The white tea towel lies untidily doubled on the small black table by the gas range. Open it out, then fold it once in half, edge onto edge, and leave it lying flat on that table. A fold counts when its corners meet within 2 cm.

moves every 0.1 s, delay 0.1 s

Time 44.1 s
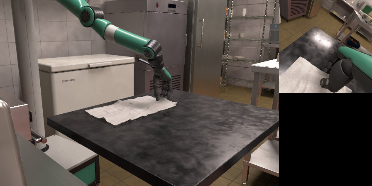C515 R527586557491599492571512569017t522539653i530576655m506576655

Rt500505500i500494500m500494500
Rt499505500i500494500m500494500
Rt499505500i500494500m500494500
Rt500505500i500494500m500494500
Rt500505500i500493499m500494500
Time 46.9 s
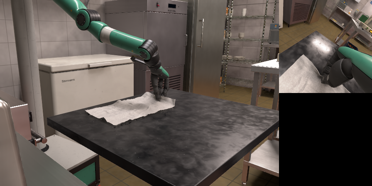C515 R524583554498600499568502573000t521546654i530563655m506561656

R474500474506500495500
R469500469504500496500
R467501469
R468500468501501500500
R468500468
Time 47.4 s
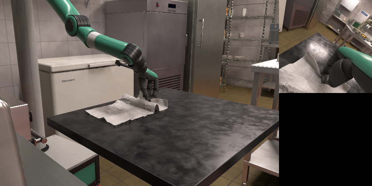C515 R510582540506600506568491573000t521546655i530562655m506561656

R468500468
R468501469499501501500
R469501469498501502500
R469501469498501502500
R470500468498501502500
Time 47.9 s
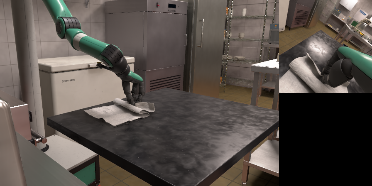C515 R492583523506600506569492572000t521546655i530562655m506561656

R469500468498501503500
R469500468498501503500
R469501469498501502500
R471500471498501502500
R474500474498501502500
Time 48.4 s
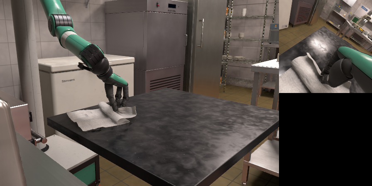C515 R474583505502600502571497571000t521546655i530562655m506561656

R481500480
R487500487499500502500
R494501494
hold
hold
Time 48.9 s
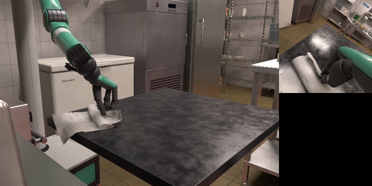C515 R464583496500600500571500570000t521546655i530562655m506561656

hold
hold
hold
hold
hold
